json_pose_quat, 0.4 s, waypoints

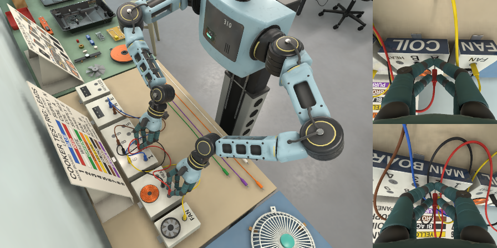R 485 56 84, 51 12 -85, -25 97 -1, 0, tips 18 -6 131, 19 6 131, -19 11 132, -19 -11 132. L 480 284 83, 55 -1 -84, -1 100 -2, 0, tips 19 4 131, 19 -8 131, -19 -12 131, -19 11 131. Base. Camera 663 572 912, -36 -48 -80, -83 55 4
{"right": {"position": [0.485, 0.056, 0.084], "rotation": [0.270, -0.126, 0.954, 0.029], "gripper": 0.000, "thumb": [0.018, -0.006, 0.131], "index": [0.019, 0.006, 0.131], "middle": [-0.019, 0.011, 0.132], "ring": [-0.019, -0.011, 0.132]}, "left": {"position": [0.480, 0.284, 0.083], "rotation": [0.285, -0.010, 0.959, -0.007], "gripper": 0.000, "thumb": [0.019, 0.004, 0.131], "index": [0.019, -0.008, 0.131], "middle": [-0.019, -0.012, 0.131], "ring": [-0.019, 0.011, 0.131]}, "base": [0.000, 0.000, 0.000]}

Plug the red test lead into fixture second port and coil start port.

{"right": {"position": [0.485, 0.057, 0.078], "rotation": [0.261, -0.123, 0.957, 0.024], "thumb": [0.018, -0.003, 0.129], "index": [0.019, 0.000, 0.128], "middle": [-0.019, 0.002, 0.128], "ring": [-0.019, -0.002, 0.128]}, "left": {"position": [0.481, 0.283, 0.077], "thumb": [0.019, 0.000, 0.129], "index": [0.019, -0.002, 0.129], "middle": [-0.019, -0.005, 0.129], "ring": [-0.019, 0.004, 0.128]}}
